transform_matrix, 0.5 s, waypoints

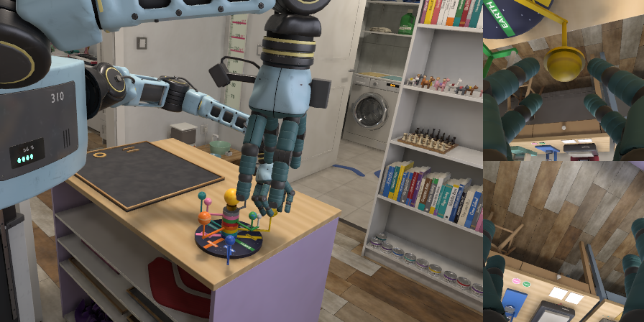R 563 -93 1218, 0 0 -100, 0 100 0, 112, tips 19 -66 131, 19 66 131, -19 66 131, -19 -66 131. L 490 437 895, 30 -27 -92, 66 75 0, 40, tips 18 28 131, 19 -28 132, -19 -28 131, -19 28 131. Base. Camera 643 -545 1400, -24 90 -35, 95 29 9
right matrix: -1.000 0.001 -0.002 0.563 0.001 1.000 -0.002 -0.093 0.002 -0.002 -1.000 1.218; gripper: 0.112; thumb: 0.019 -0.066 0.131; index: 0.019 0.066 0.131; middle: -0.019 0.066 0.131; ring: -0.019 -0.066 0.131
left matrix: -0.685 0.664 0.302 0.490 0.607 0.748 -0.267 0.437 -0.403 0.001 -0.915 0.895; gripper: 0.040; thumb: 0.018 0.028 0.131; index: 0.019 -0.028 0.132; middle: -0.019 -0.028 0.131; ring: -0.019 0.028 0.131
base: 0.000 0.000 0.000

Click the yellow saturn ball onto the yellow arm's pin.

right matrix: -1.000 0.000 -0.001 0.564 0.000 1.000 -0.001 -0.093 0.001 -0.001 -1.000 1.218
left matrix: -0.685 0.663 0.302 0.490 0.607 0.749 -0.266 0.437 -0.402 0.001 -0.916 0.889; gripper: 0.025; thumb: 0.018 0.018 0.131; index: 0.019 -0.018 0.132; middle: -0.019 -0.019 0.131; ring: -0.019 0.019 0.131
